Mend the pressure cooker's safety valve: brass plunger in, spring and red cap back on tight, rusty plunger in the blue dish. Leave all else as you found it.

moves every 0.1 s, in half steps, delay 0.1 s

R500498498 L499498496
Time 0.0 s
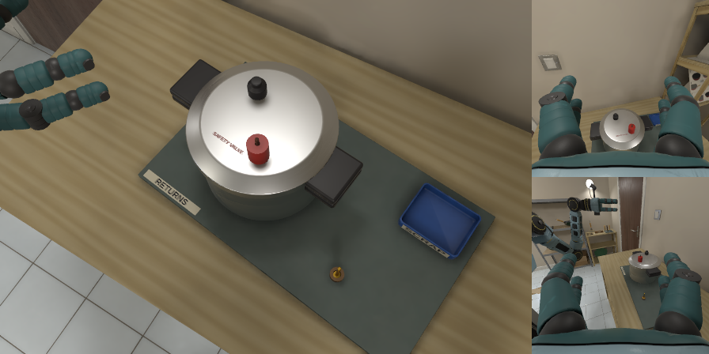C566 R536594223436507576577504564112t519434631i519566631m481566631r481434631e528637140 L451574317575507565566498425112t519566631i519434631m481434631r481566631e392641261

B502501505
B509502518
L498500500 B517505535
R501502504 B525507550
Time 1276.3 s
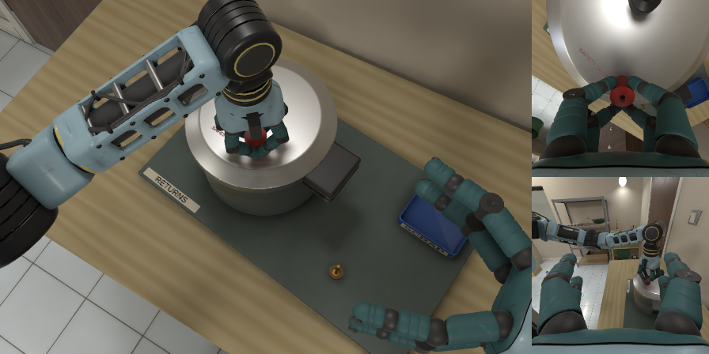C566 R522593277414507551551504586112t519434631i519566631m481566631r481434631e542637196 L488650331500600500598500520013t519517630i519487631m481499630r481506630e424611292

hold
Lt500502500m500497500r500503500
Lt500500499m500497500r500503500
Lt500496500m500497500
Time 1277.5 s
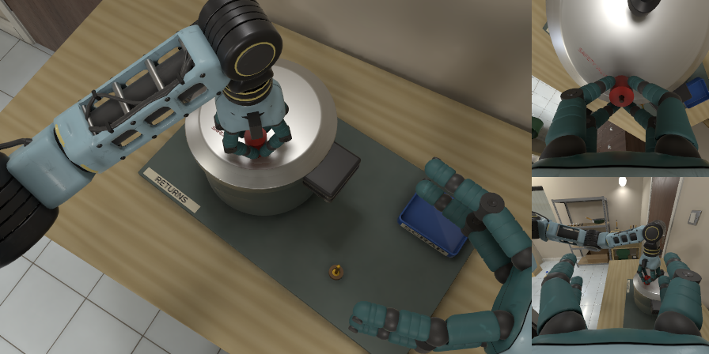C566 R522593277414507551551504586112t519434631i519566631m481566631r481434631e542637195 L488649331500600500598500520015t519518631i519486631m481495631r481510631e424611292

Lr500495500
Lt500497499i500505498m500504498r500496498
Lt500493498i500512496m500511495r500489495
Lt500489496i500518493m500517491r500483491
Li500515494m500515492r500485492
Lt499492497i500512495m500509495r500491495
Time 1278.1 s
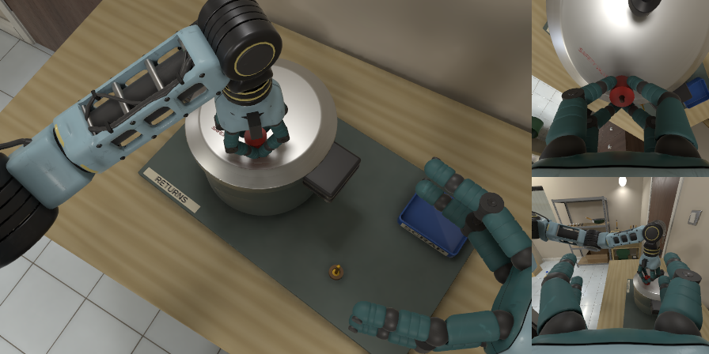C566 R522593277414507551551504586112t519434631i519566631m481566631r481434631e542637196 L488650331500600500598500520011t519515630i519489630m481499629r481505630e424611292

Lt499492497i500513494m500511494r500488494
Lt499491496i500515493m500513493r500487493
Lt500492497i500513494m500511494r500489494
Lt500491497i500515494m500513493r500487493
Li500516493m500514492r500486493
Lt499490497
Lt499493497i500512495m500510494r500489494
Lt500498499i500504498m500503498r500496498
Lt500501500i500499500m500499500r500501500
Lt500503500i500497500m500497500r500504500
Lt500504500i500497500m500496500r500504500
Li500497500
Lm500497500r500503500
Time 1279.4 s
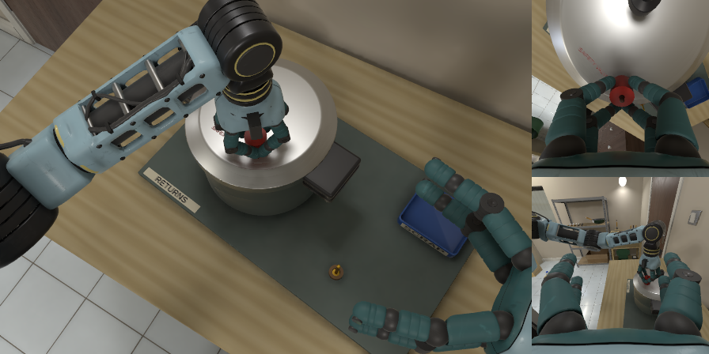C566 R522593277414507551551504586112t519434631i519566631m481566631r481434631e542637195 L488650331500600500598500520018t519519630i519485631m481496629r481508630e424611292

Lt500497500m500497500r500503500
Lt500495500r500502500
Lt500496500
Lm500499501
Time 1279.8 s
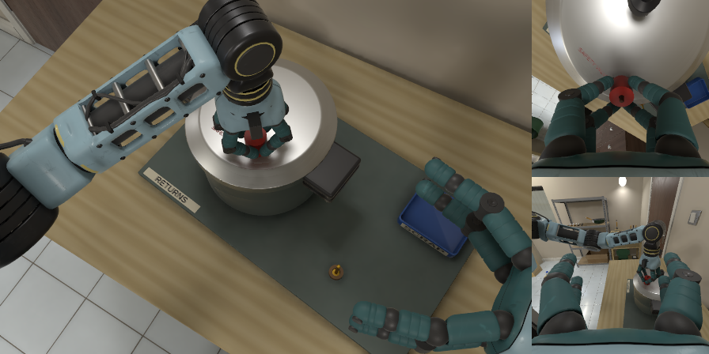C566 R522593277414507551551504586112t519434631i519566631m481566631r481434631e542637195 L488650331500600500598500520017t519516630i519484631m481494630r481511630e424611292

hold
Lt499501500i500504500m500501502r500499501
hold
Lm500502501r500498501
Lt500501500i500499500r500497500
Li500499500r500496500
Lr500495500
Lt500501500r500495500
Lt500499500i500503499m500504498r500497498
Lt500494498i500510496m500511495r500490495
Lt500489496i500516493m500517491r500484491
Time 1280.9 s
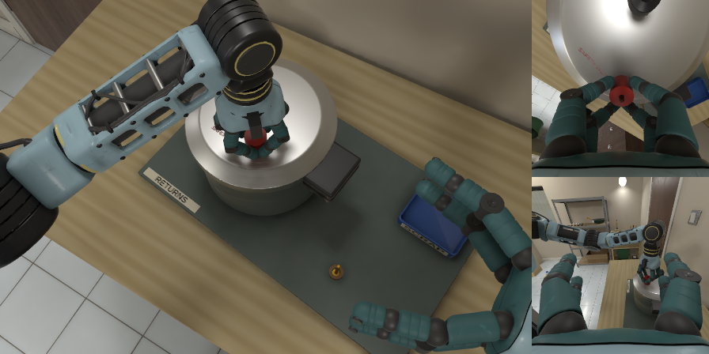C566 R522593277414507551551504586112t519434631i519566631m481566631r481434631e542637195 L488650331500600500598500520015t519517630i519487630m481495631r481508631e424611292

Lt500491497i500514494m500516492r500485492
Lt500493498i500512495m500509495r500491495
Li500513495m500512493r500488494
Lt500492497i500514494m500513492r500487493
Li500515494m500514492r500486493
Lt499491497
hold
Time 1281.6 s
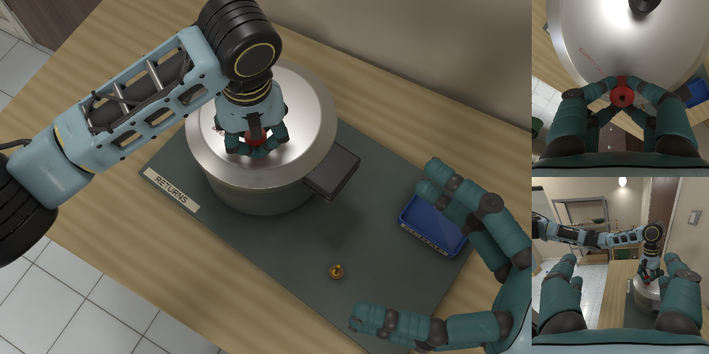C566 R522593277414507551551504586112t519434631i519566631m481566631r481434631e542637195 L488650331500600500598500520012t519516630i519488630m481499630r481506630e424611292

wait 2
Lt500496498i500508497m500507496r500493496
Lt501500500i500501500m500501500r500501500
Lt500502500i500498500m500498500r500502500
Lt500504500i500496500m500496500r500504500
hold
Lm500497500r500503500
Lt500498500m500497500r500503500
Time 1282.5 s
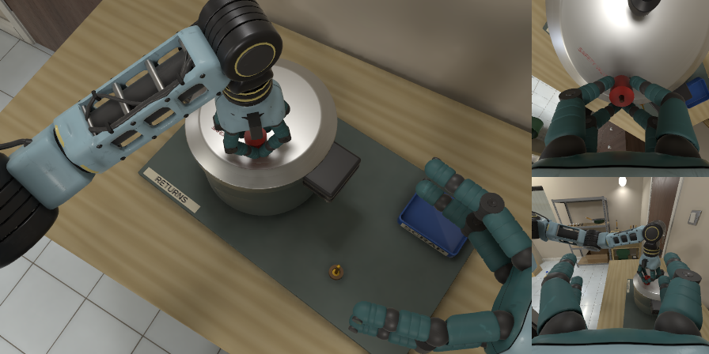C566 R522593277414507551551504586112t519434631i519566631m481566631r481434631e542637195 L488650331500600500598500520020t519520630i519484630m481496629r481509630e424611292

Lt500495500
Li500501500
hold
Lr500500501
Lm500500501r500499501
Lt499502501i500504501m500501502
Lr500497501
Li500504500m500501501r500496500
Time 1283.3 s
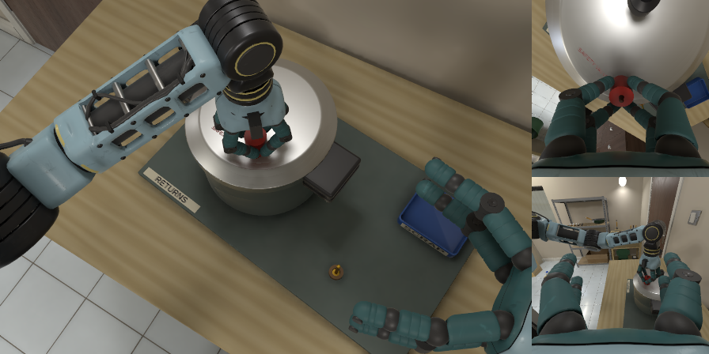C566 R522593277414507551551504586112t519434631i519566631m481566631r481434631e542637195 L488649331500600500598500520016t519517631i519486631m481495630r481510631e424611292

Li500499499r500495500
Lr500494499
Lt500495499i500508497m500507497r500493497
Lt500491497i500516494m500513493r500488494
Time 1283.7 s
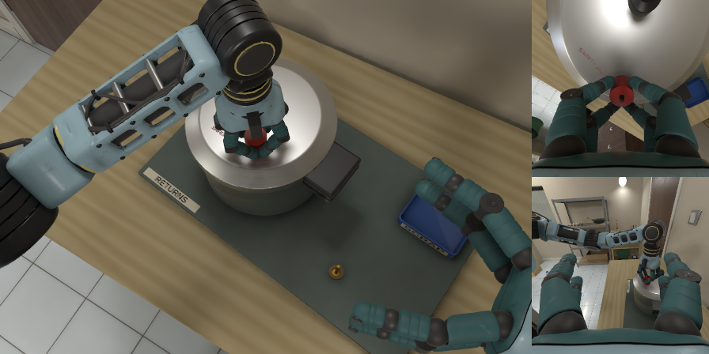C566 R522593277414507551551504586112t519434631i519566631m481566631r481434631e542637195 L488649331500600500598500520015t518518631i519486631m481495631r481508632e424611292

Lt500488495i500520492m500518490r500482490
Lt500493497i500513495m500512494r500488494
Lt500492498i500514495m500510495r500489495
Lt500491497i500515494m500512494r500488494
Lt500490496i500517492m500513492r500486492
Li500517492
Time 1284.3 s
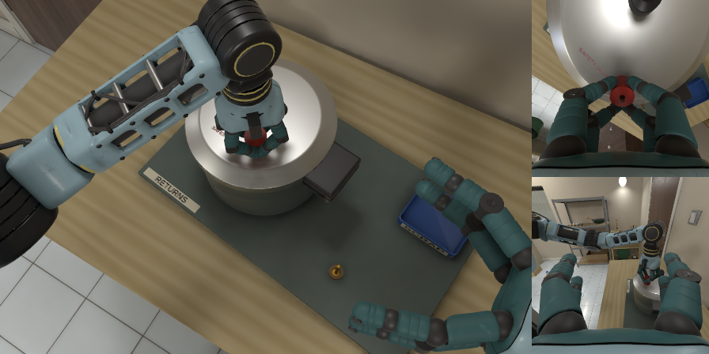C566 R522593277414507551551504586112t519434631i519566631m481566631r481434631e542637196 L488650331500600500598500520011t519516630i519489631m481499629r481505630e424611292

Lm500513492
Li500516493m500512493r500487493
Li500517493m500513493r500486493
Lt500493498i500513495m500510495r500489495
Lt500498499i500504498m500503498r500496498
Lt500501500i500499500m500499500r500501500
Lt500503500i500497500m500497500r500503500
Lt500503500i500497500m500496500r500504500
hold
Lm500497500r500504500
Lt500498500i500499500m500497500
Lt500496500m500498500
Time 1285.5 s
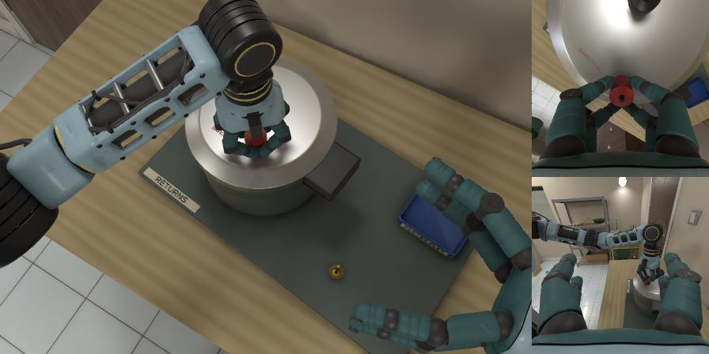C566 R522593277414507551551504586112t519434631i519566631m481566631r481434631e542637195 L488650331500600500598500520018t519519630i519485631m481495629r481510630e424611292

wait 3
Lt499501500i500505500m500500502r500498501
hold
Li500505500m500501502
Li500499500m500502501r500496501
Lt500501500r500495500
Lr500494500
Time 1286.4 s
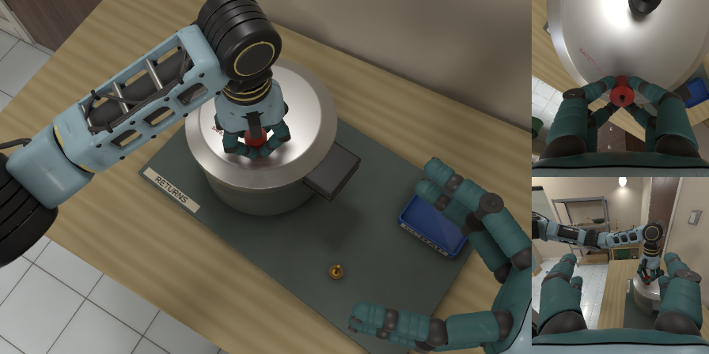C566 R522593277414507551551504586112t519434631i519566631m481566631r481434631e542637195 L488649331500600500598500520017t519518631i519485632m481494632r481509632e424611292

Lt500497499i500509497m500506497r500494497
Lt500492497i500516494m500513493r500488493
Lt500490497i500518493m500516492r500485492
Lt500493498i500513495m500512494r500488494
Lt500493498i500513494m500508496
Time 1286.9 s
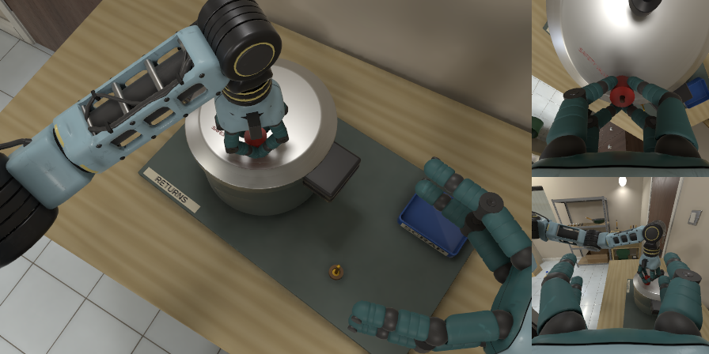C566 R522593277414507551551504586112t519434631i519566631m481566631r481434631e542637196 L488650331500600500598500520011t519516630i519489631m481499629r481505630e424611292

Lt500492498i500514494m500511494r500488494
Lt500491497i500516493m500512493r500487493
Lt500490496i500517492m500513492r500486492
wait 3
Lt500496499i500509497m500507497r500493497
Lt500501500i500501500m500501500r500500501
Lt500502500i500498500m500498500r500502500
Lt500504500i500496500m500496500r500504500
hold
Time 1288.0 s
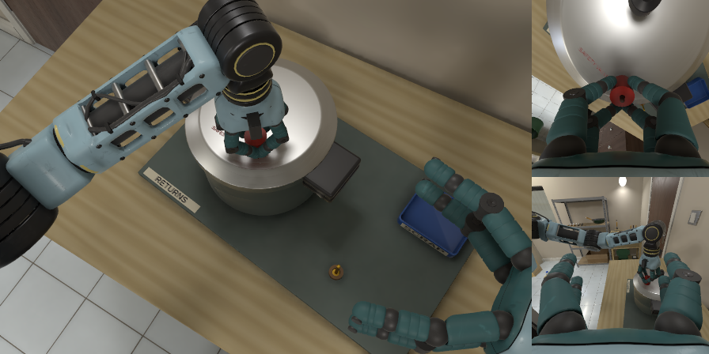C566 R522593277414507551551504586112t519434631i519566631m481566631r481434631e542637195 L488650331500600500598500520015t519518630i519487631m481498630r481507630e424611292

Lt500502500m500496500r500504500
Lt500498500
Lt500495500
hold
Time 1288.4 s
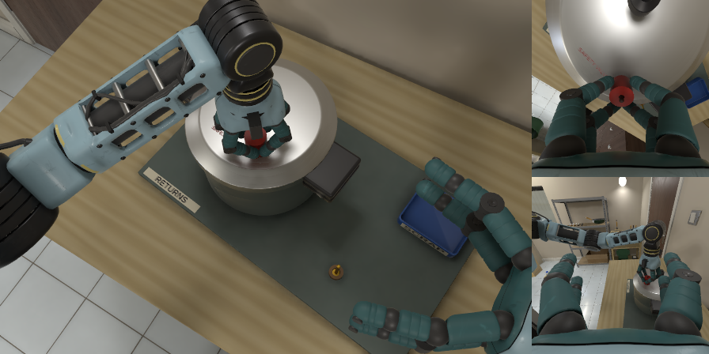C566 R522593277414507551551504586112t519434631i519566631m481566631r481434631e542637195 L488650331500600500598500520017t519518630i519484631m481494629r481510630e424611292

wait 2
Lt500498499
Lt499502501i500506500m500501502r500498501
Lr500497501
Li500506500m500502502
Li500500499r500495500
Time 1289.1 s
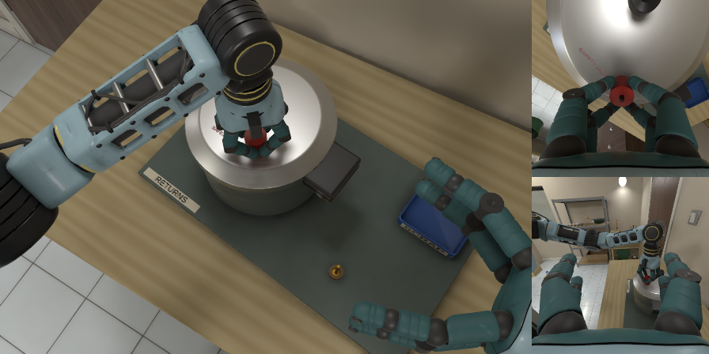C566 R522593277414507551551504586112t519434631i519566631m481566631r481434631e542637195 L488649331500600500598500520015t519518631i519487632m481495631r481510631e424611292

Lt500498499i500504498m500501499r500498499
Lt500494498i500510496m500508496r500491496
Lt500490496i500517493m500514492r500486492
Lt500490497i500518493m500515492r500485493
Lt500493498i500514495m500511495r500489495
Lt500492497i500515493
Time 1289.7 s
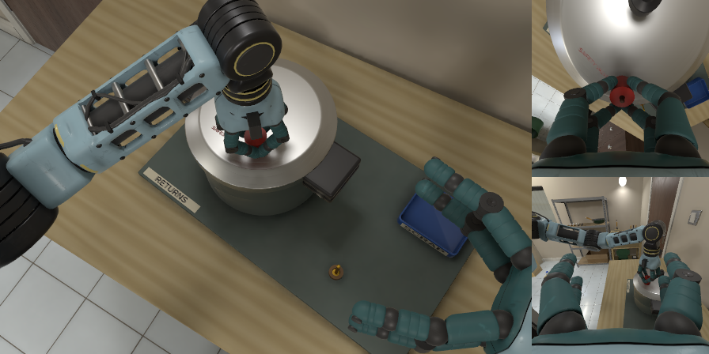C566 R522593277414507551551504586112t519434631i519566631m481566631r481434631e542637196 L488650331500600500598500520011t519516630i519489631m481499629r481505630e424611292

Lt500491497i500517493m500511494r500488494
Lt500490496i500518491m500513492r500486492
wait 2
Lr500486493
Lt499493498i500514494m500510495r500490495
Lt500498499i500505498m500503498r500496498
Lt500501500i500499500m500499500r500501500
Lt500503500i500497500m500497500r500504500
Lt500504500i500497500m500496500r500504500
Lt500503500
Lt500501500i500498500m500497500r500504500
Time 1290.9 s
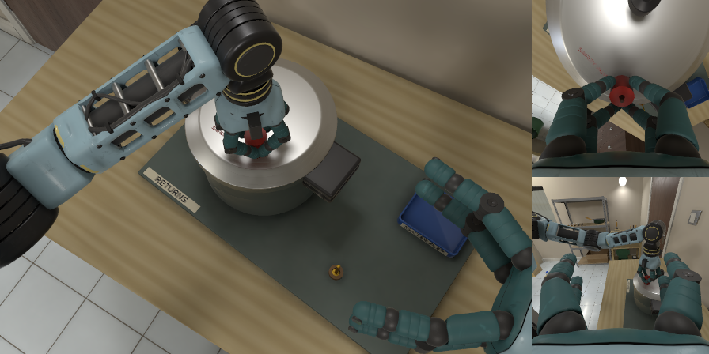C566 R522593277414507551551504586112t519434631i519566631m481566631r481434631e542637195 L488650331500600500598500520019t519520630i519485632m481495629r481509630e424611292

Lt500497500m500498500
Lt500495500
hold
hold
hold
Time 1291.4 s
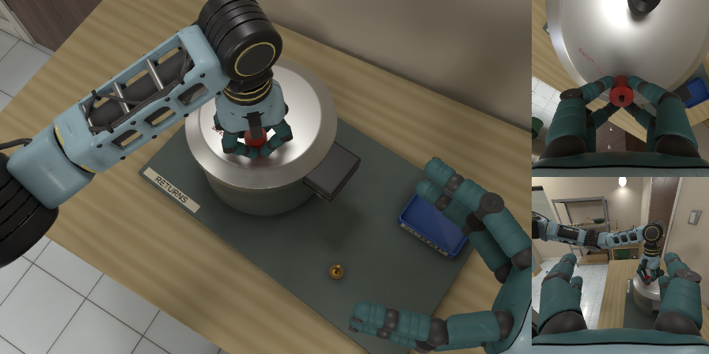C566 R522593277414507551551504586112t519434631i519566631m481566631r481434631e542637195 L488650331500600500598500520016t519516631i519484632m481494629r481511629e424611292

Lt499501501i500506500m500500502r500499502
Lm500501502
Li500506499r500498501
Li500500499m500502501r500496500
Li500500499r500495500
Lr500494500
Lt500496499i500506498m500504498r500496498
Lt500492497i500513495m500511494r500491495
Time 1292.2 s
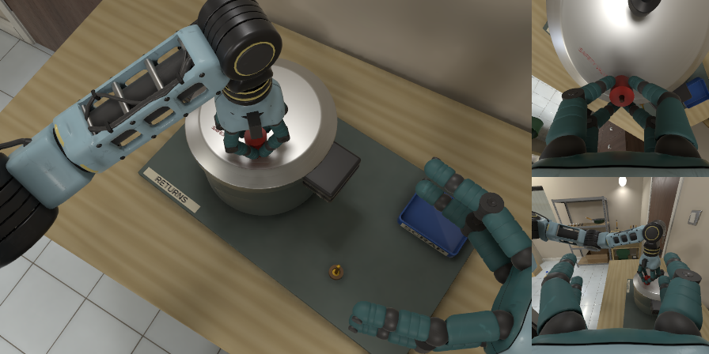C566 R522593277414507551551504586112t519434631i519566631m481566631r481434631e542637195 L488650331500600500598500520013t519516631i519487631m481496631r481508631e424611292

Lt500488495i500519492m500518490r500485491
Lt500491497i500514495m500513494r500488494
Lt500492497m500512494
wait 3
Lt500494498i500510496m500508496r500493497
Lt500498500i500504499m500503499r500497499
Lt500501500i500499500m500499500r500501500
Lt500503500i500497500m500497500r500503500
Lt500505500i500495500m500495500r500505500
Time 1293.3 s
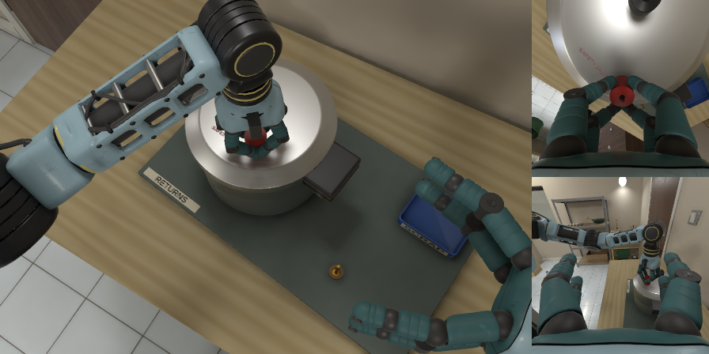C566 R522593277414507551551504586112t519434631i519566631m481566631r481434631e542637195 L488650331500600500598500520014t519517631i519487632m481498630r481506630e424611292

Lt500504500
Lt500502500r500504500
Lt500497500m500497500
Lt500496500r500502500
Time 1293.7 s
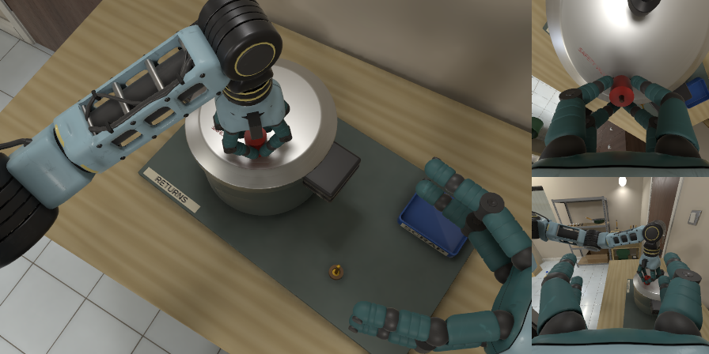C566 R522593277414507551551504586112t519434631i519566631m481566631r481434631e542637195 L488650331500600500598500520021t519520631i519483632m481494630r481511630e424611292

hold
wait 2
Lt499495500i500507499m500502501r500499501
Lr500498501
Lt499500500m500503501
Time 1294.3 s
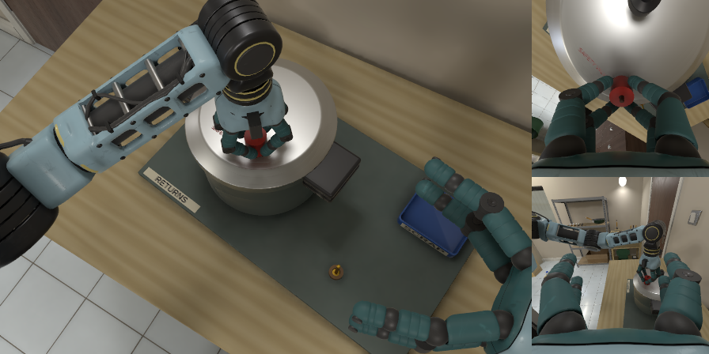C566 R522593277414507551551504586112t519434631i519566631m481566631r481434631e542637195 L488650331500600500598500520015t519516631i519485631m481493630r481511630e424611292

Li500501500r500496501
Lr500496500
Lr500495500
Lt500497499i500504499m500504499r500496499
Lt500492497i500511496m500510495r500490495
Lt500488495i500517492m500517491r500484491
Lt500489496r500485492
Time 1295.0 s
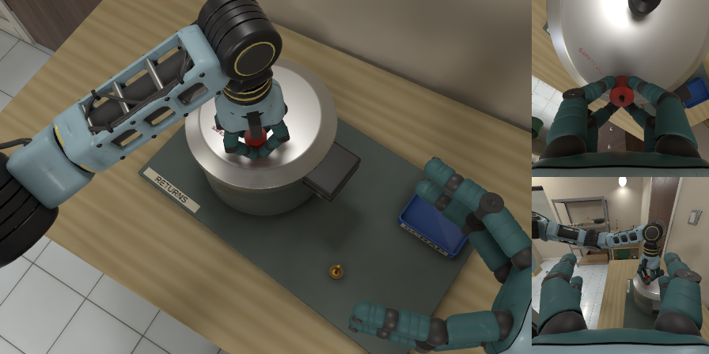C566 R522593277414507551551504586112t519434631i519566631m481566631r481434631e542637195 L488650331500600500598500520012t519516631i519488631m481496631r481508631e424611292

Lt500492497i500513494m500509495r500491495
Lm500510495r500490496
Li500512495m500509496r500491496
Lm500509495
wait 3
Lt499494498i500510496m500507496r500493496
Lt500498500i500503499m500502499r500498499
Lt500501500i500499500m500499500r500501500
Lt500503500i500497500m500497500r500503500
Lt500504500i500496500m500496500r500505500
Lr500504500
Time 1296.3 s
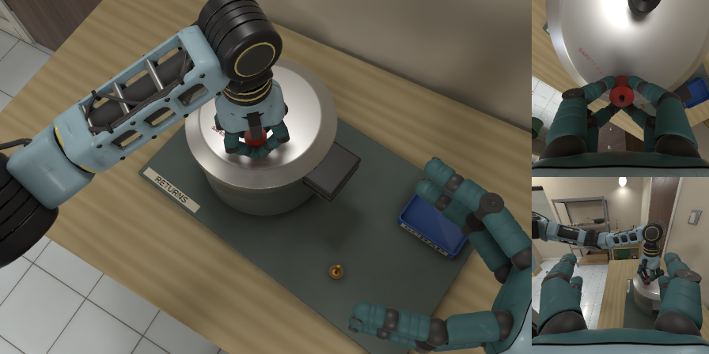C566 R522593277414507551551504586112t519434631i519566631m481566631r481434631e542637195 L488650331500600500598500520016t519518631i519486631m481497630r481507630e424611292

Lt500502500m500497500
Lt500498500m500498500r500502500
Lt500496499m500498500r500502500
Lm500498500
hold
Lt500499500
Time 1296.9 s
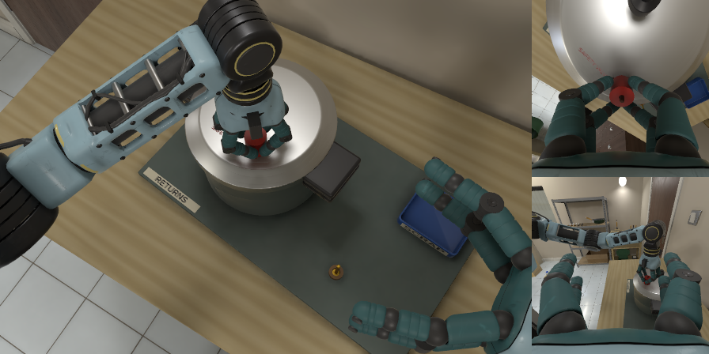C566 R522593277414507551551504586112t519434631i519566631m481566631r481434631e542637195 L488650331500600500598500520017t519517630i519483631m481493630r481511630e424611292

Lt499502501i500505500m500501502r500499502
hold
Li500505500m500502501r500498501
Li500501500m500503500r500495500
Lr500494500
Lt500498500i500504499m500503499r500497499
Lt500493498i500511496m500509496r500491495
Lt500489496i500518492m500516491r500485491
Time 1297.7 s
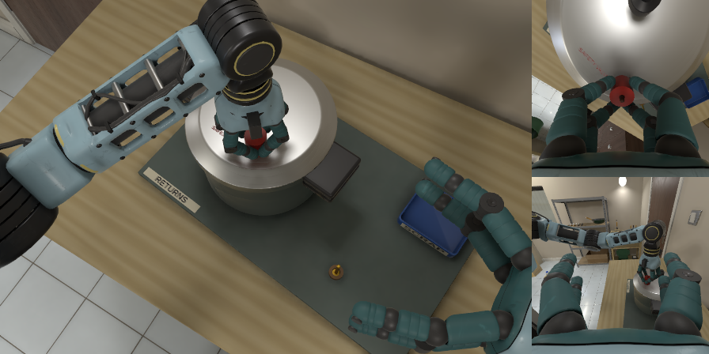C566 R522593277414507551551504586112t519434631i519566631m481566631r481434631e542637195 L488650331500600500598500520014t518517631i519487632m481495631r481508632e424611292

Lm500515492
Lt500493497i500513494m500509495r500490495
Li500514494m500509495r500490495
Lt500492497i500516493m500511494r500488494
Lt500490497i500518492m500513493r500486493
hold
Lt500492497i500515493m500510494r500489494
Lt500491497i500517492m500512493r500486493
hold
Lt500495499i500509497m500507497r500493497
Lt499500500i500499500m500501500r500500499
Lt500502500i500498500m500498500r500502500
Lt500504500i500496500m500496500r500505500
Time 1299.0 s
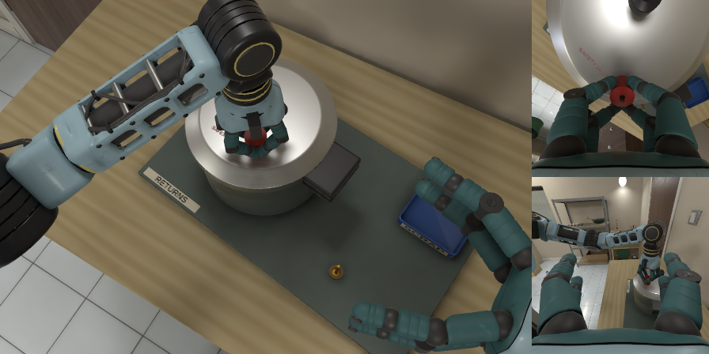C566 R522593277414507551551504586112t519434631i519566631m481566631r481434631e542637195 L488650331500600500598500520014t519517631i519487631m481498630r481506630e424611292

Lm500496500
Lm500496500r500504500
Lt500499500m500497500r500503500
Lt500496500
Lm500499500r500501500
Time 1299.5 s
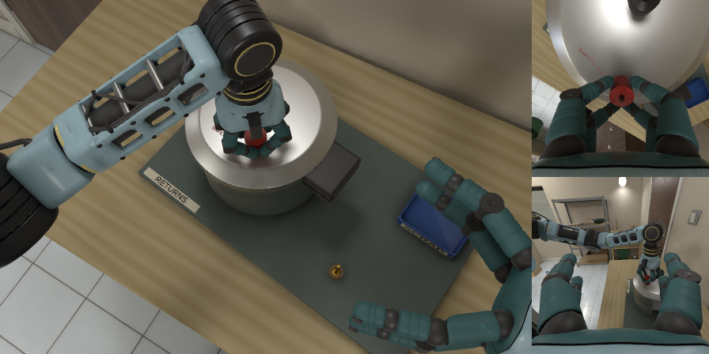C566 R522593277414507551551504586112t519434631i519566631m481566631r481434631e542637195 L488650331500600500598500520019t519519631i519484631m481494629r481510630e424611292

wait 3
Lt499500500i500506500m500501502r500498501
hold
Lm500502501r500498501
Li500500499r500496500
Lr500495500
Lr500495500
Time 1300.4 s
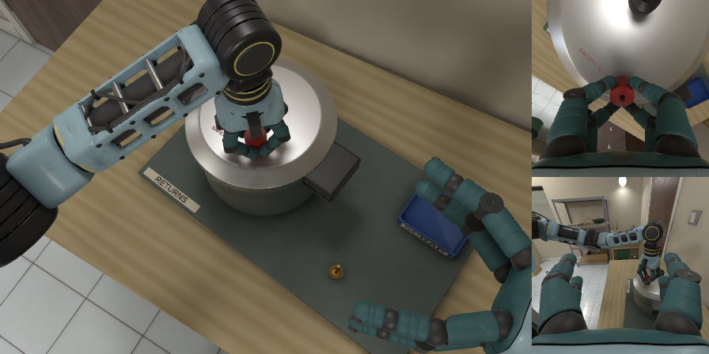C566 R522593277414507551551504586112t519434631i519566631m481566631r481434631e542637195 L488650331500600500598500520015t518517631i519486631m481494631r481508632e424611292

Lt500497499i500507498m500504498r500496498
Lt500493498i500514495m500511495r500490495
Lt500489496i500520492m500517491r500484491
Lt500492497i500514495m500512494r500488494
Lm500507496r500491496
Li500512495m500508496r500491496
hold
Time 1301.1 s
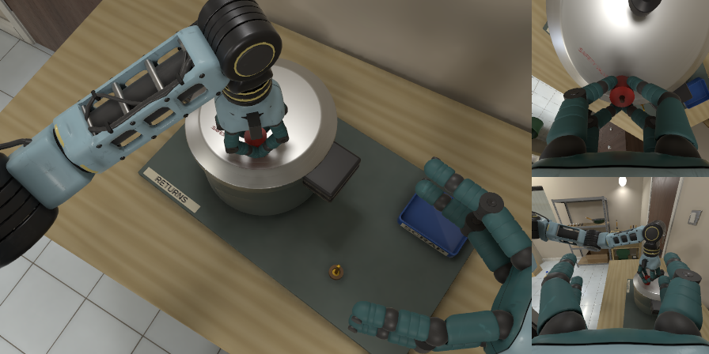C566 R522593277414507551551504586112t519434631i519566631m481566631r481434631e542637195 L488650331500600500598500520013t519517631i519487631m481498630r481506630e424611292

hold
Lt500492497i500514494m500510495r500490494
Lt500495498i500510496m500506497r500493497
Lt500498500i500503499m500502499r500498499
Lt500501500i500499500m500499500r500501500
Lt500503500i500497500m500496500r500503500
Lt500504500i500496500m500496500r500504500
hold
L496498500m500497500r500503500
Lt500497500r500503500
Lt500496500m500498500
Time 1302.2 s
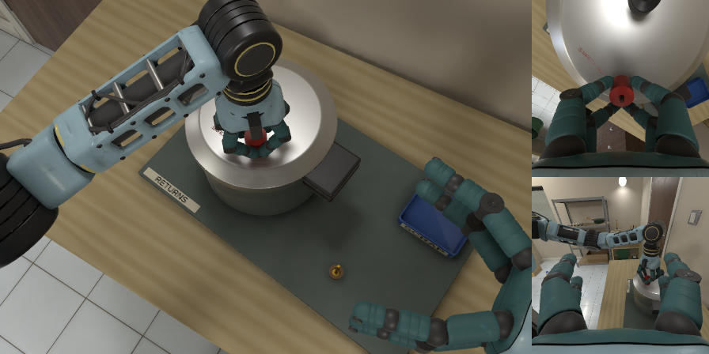C566 R522593277414507551551504586112t519434631i519566631m481566631r481434631e542637195 L488650331500600500598500520021t519521631i519484631m481494629r481509630e424611292

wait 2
Lt500498499
Lt499500500i500506500m500500502r500499501
Lm500501502r500498501
Li500506499m500502501
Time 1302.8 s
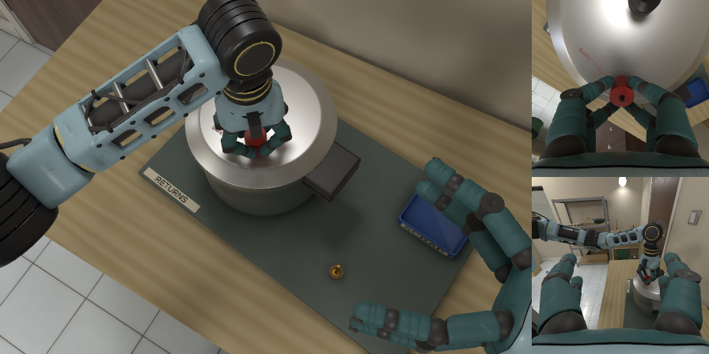C566 R522593277414507551551504586112t519434631i519566631m481566631r481434631e542637195 L488649331500600500598500520015t518518631i519487632m481494631r481510631e424611292

Li500501499m500503500r500496500
Lm500502500r500495500
hold
Lt500498500i500504499m500503499r500497499
Lt500493498i500511496m500510495r500491495
Lt500489496i500517493m500516491r500485492
Lt500490496m500515492
Lt500493497i500512495m500509496r500490495
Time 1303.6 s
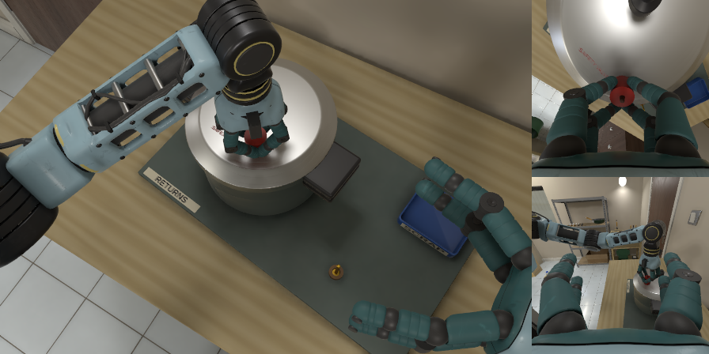C566 R522593277414507551551504586112t519434631i519566631m481566631r481434631e542637195 L488650331500600500598500520011t519516630i519489631m481499629r481505630e424611292

Lt500492497i500514493m500508496r500491495
Lt500494498i500512495r500491496
Lt500492497i500514494m500510495r500489495
Lt500491497i500515493m500511494r500488494
Lt499490496i500517492m500513492r500486492
hold
Lt499492497i500514494m500510494r500488494
Lt500493498i500512495m500508496r500490496
Lt500497499i500506498m500504498r500495498
Lt500499500i500501500m500501500r500500499
Lt500502500i500498500m500498500r500502500
Lt500504500i500496500m500496500r500504500
hold
Lm500497500r500504500
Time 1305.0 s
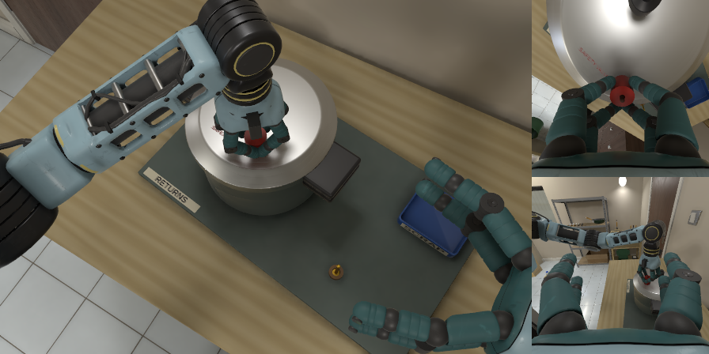C566 R522593277414507551551504586112t519434631i519566631m481566631r481434631e542637195 L488649331500600500598500520019t519520631i519485631m481496629r481508630e424611292

Lt500499500m500497500
Lt500496500r500503500
Lr500502500
Lr500501500
Lt500498499
Lt500498499m500501500r500499500
Lt499501500i500505500m500500502r500498501
hold
Li500505500m500501502r500498501
Li500500499m500502501r500496501
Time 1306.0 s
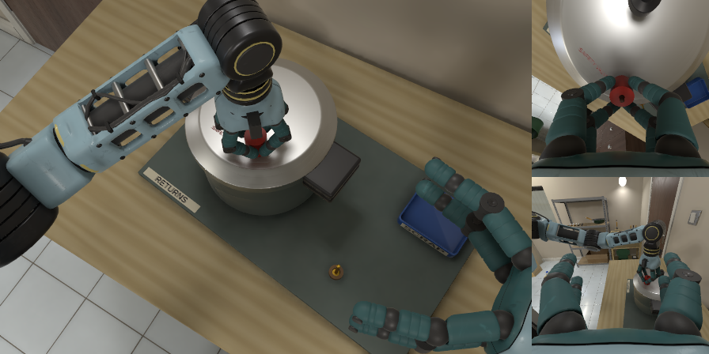C566 R522593277414507551551504586112t519434631i519566631m481566631r481434631e542637195 L488649331500600500598500520015t518518631i519487632m481494631r481510631e424611292

Lt500501500i500500499r500495500
Lr500494500
Lt500496499i500508498m500506497r500494497
Lt500492497i500515494m500513493r500487493
Lt500490497i500517493m500516491r500485491
Lt500493498i500513495m500512494r500488494
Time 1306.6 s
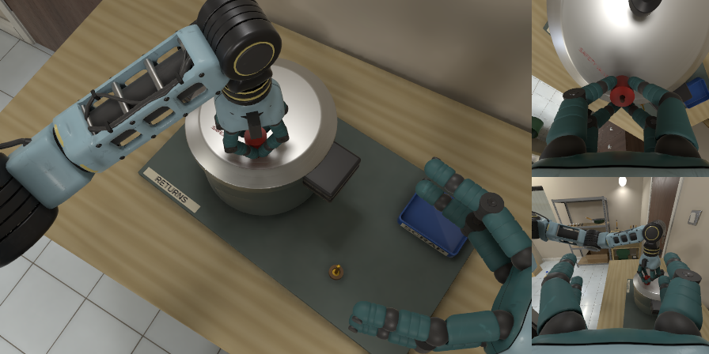C566 R522593277414507551551504586112t519434631i519566631m481566631r481434631e542637195 L488650331500600500598500520012t518517630i519489631m481498630r481506630e424611292

Lt500493498i500514495
Lt500492498i500515494m500511495r500488494
Lt500491497i500517492m500512493r500486493
Lt500490497m500513493r500485492
Lm500513492
Li500517492
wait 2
Lt500493497i500513494m500510494r500489494
Lt500498499i500505498m500503498r500496498
Lt500501500i500499500m500499500r500501500
Lt500503500i500497500m500497500r500503500
Lt500504500i500496500m500496500r500504500
